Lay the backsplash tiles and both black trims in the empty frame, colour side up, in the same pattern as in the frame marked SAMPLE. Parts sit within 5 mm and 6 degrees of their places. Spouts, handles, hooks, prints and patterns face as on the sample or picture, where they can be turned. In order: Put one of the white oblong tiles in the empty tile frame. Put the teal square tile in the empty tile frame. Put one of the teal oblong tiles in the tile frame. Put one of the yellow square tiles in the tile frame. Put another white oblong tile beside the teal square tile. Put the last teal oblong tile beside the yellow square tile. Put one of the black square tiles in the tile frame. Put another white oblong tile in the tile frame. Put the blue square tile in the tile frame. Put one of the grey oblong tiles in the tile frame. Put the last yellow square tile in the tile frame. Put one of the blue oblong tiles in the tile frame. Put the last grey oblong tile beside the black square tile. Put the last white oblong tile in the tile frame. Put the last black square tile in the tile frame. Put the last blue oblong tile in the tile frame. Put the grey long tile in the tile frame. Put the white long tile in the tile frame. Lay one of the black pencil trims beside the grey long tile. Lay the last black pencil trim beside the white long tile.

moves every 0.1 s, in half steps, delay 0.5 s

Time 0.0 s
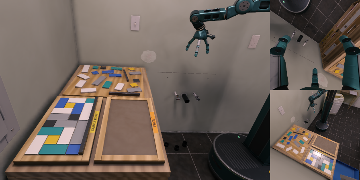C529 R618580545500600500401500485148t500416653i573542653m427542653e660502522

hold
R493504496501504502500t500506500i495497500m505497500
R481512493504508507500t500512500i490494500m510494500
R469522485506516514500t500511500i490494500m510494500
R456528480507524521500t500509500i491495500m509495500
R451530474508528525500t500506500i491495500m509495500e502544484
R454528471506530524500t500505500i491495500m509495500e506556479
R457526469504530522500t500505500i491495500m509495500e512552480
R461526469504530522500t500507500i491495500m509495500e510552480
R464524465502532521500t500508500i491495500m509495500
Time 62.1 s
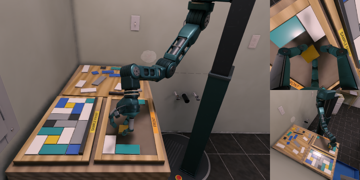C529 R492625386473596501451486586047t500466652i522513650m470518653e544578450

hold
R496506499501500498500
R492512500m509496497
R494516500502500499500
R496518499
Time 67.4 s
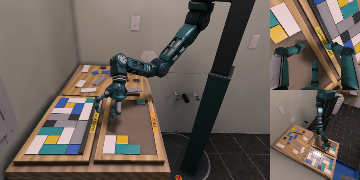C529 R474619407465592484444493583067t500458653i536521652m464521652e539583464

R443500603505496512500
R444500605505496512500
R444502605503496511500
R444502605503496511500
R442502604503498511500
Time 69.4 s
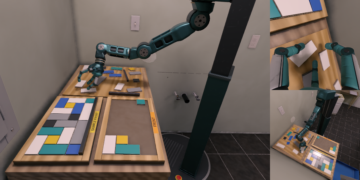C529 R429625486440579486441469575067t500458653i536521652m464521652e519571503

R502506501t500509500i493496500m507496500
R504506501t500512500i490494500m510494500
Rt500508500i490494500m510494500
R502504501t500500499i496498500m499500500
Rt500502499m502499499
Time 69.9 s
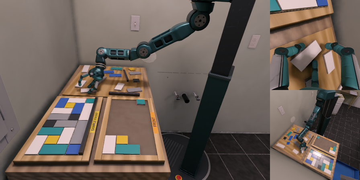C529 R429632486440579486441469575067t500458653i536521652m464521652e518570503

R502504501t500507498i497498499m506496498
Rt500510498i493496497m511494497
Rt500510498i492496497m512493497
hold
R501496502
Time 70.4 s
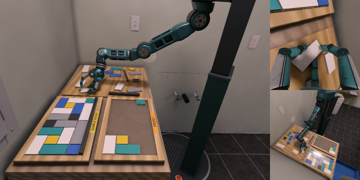C529 R430633486440579485441469575050t500466653i526515652m469518653e519571503

R501488502
R500476500
R501464496
R518460486500502500500
R540460476500504500500
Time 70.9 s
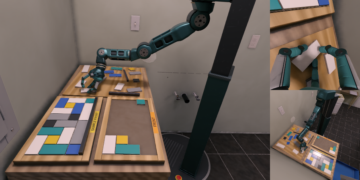C529 R430633486440579486441469575044t500467653i519511649m470518653e519571503

R565466460500506500500
R580472449500508500500
R590482444500508500500
R590488444500508500500
R590494444500508500500
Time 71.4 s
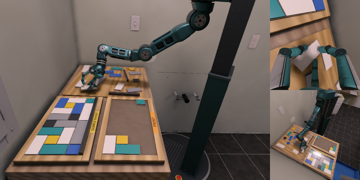C529 R432626485440579486442469575043t500467653i519511649m469518653e521574502

R590496444499508502500
R591498442499508502500
R591500442500508500500
R590502444500508500500
R590504444500508500500
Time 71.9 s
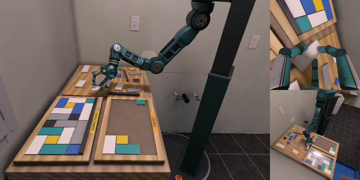C529 R454621472440579491447469579043t500467653i519511649m469518653e539592495

R590508444500508500500
R588512445500506500500
R570516455498506499500
R550516468
R525512484
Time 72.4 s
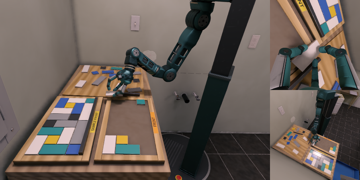C529 R477621458438579495454469583043t500467653i519511649m469518653e558602490

hold
hold
hold
R500506500
R500512500502500501500
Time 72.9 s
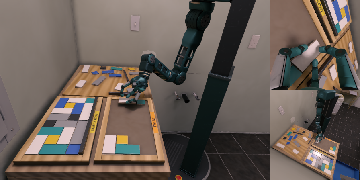C529 R495624447438579498458469585043t500467653i519511649m469518653e574606489

R500518500
R501518498
R502516499
R504512499t500506498m509496497
Rt500502499m503499499
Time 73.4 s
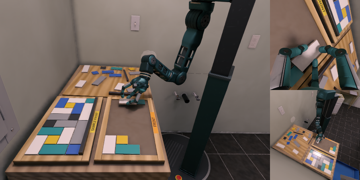C529 R496625447439579498458469585043t500467653i519511649m469518653e575606490

R502502501t500499500m499500500
Rt500499500i501501500m499501500
Rt500498500i502501500m499501500
Rt500498500i503502500m498501500
Rt500495500i508505501m495503500
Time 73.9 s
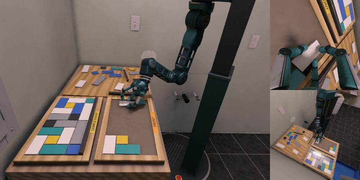C529 R496629447438579499458468585044t500467653i519511649m469518653e577607490

Ri511506502m496502499
Ri510506502m499501499
Ri507504502m501499500
Rt500499499i504503501m502499500
R500500500
R498498499
hold
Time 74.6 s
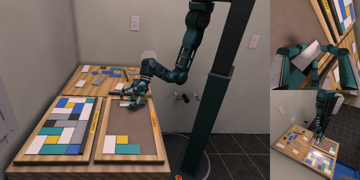C529 R496629447438579499458468585056t500462653i526515650m464521653e577607491

hold
Rt500500501
hold
R500498500502500501500
R501496498511500499500
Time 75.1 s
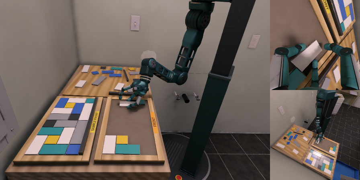C529 R496629447438579499458468585062t500460652i533519652m466520653e577607491

R501494498519500499500
R499494498523500500500
R500494500523500500500
R500496508516500500500
R501498519
R501500527
R500500529
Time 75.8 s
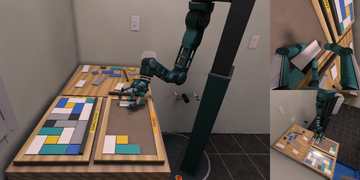C529 R496628447438579505458461582062t500460653i533519652m466520653e575606489

R500500523
R498500514t500501499
R498502508
hold
hold
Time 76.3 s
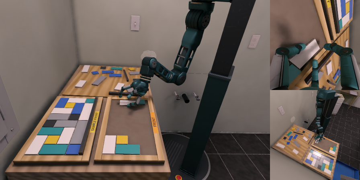C529 R496628451438577513458454578062t500460653i533519652m466520653e573606487

hold
R501490498
R502480494
R500468494
R497462497t500497501i504502501m497502500
R484466521498502499500t500496501
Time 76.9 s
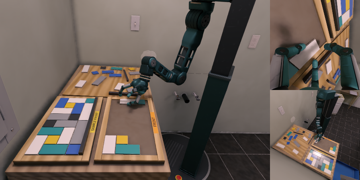C529 R495628453438578513458454578062t500461652i533519652m466520653e574606489

R470476548498504501500t500497500
R456486577497506503500
R449490594496508505500
R447494602496510505500
R451498603496510505500
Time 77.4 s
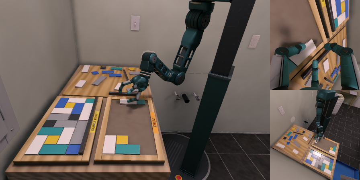C529 R495621453438577513458454578065t500459652i535520652m465520653e571605487

R454500606496508505500
R456500606497508503500
R460500607497510503500
R464500608496510505500
R468502609496508505500
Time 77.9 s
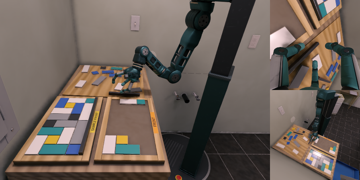C529 R483618474437576514464455582069t500457652i537521653m463521652e566605491

R470500610497508503500
R474500611497508503500
R478500612497508503500
R481502613497508503500
R486502612499510504500
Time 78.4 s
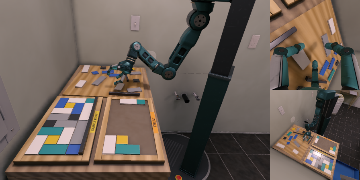C529 R472618501435574516472457586069t500457652i537521653m463521652e561603500

R490500613499510504500
R492500614496508505500
R495500615496508505500
R500502614497508503500
R502504615497508503500
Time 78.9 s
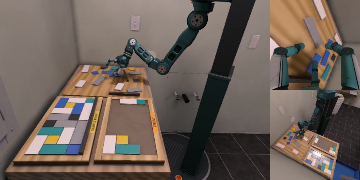C529 R466618527434573517478459589069t500457652i537521653m463521652e555599511

R506506614497508503500
R511512613497508503500
R512518607497508503500
R512524586499506502500
R510524561499506502500
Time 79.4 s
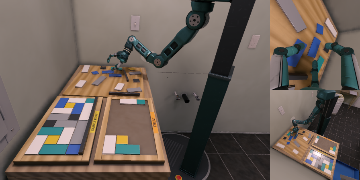C529 R464619559433571520487462591069t500457652i537521653m463521652e551594525

R507516529
hold
hold
hold
R500500500
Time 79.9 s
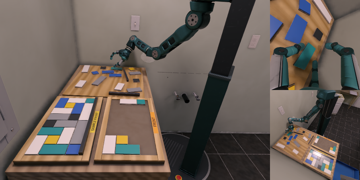C529 R466623585432570522493464593069t500457652i537521653m463521652e549584540

R499508502
R499524502
R500532500
R500532500
R500524500
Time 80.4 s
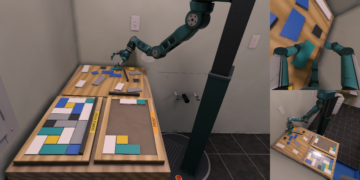C529 R466624588432569523495464593069t500457652i537521653m463521652e549583542

R500516500
R500510500t500505500i495497500m505497500
R502506499t500511500i490494500m510494500
Rt500511501i489494500m510494500
R502504501t500501500i497498499m502499499
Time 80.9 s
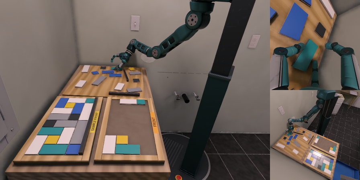C529 R466631588432570523495464593069t500457652i537521653m463521652e549583542

R502504501t500503499i496498498m506497498
Rt500505497i495497497m509495496
Rm509495497
Rt500508498i494497498m511494497
Rm510494498
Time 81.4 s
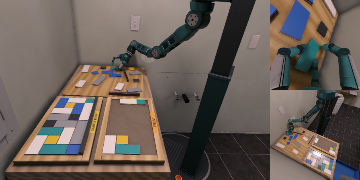C529 R467632588432569523495464593053t500465653i528516653m468518653e549583542

R500498500
R500492500
R500480500
R498468499
R500462485
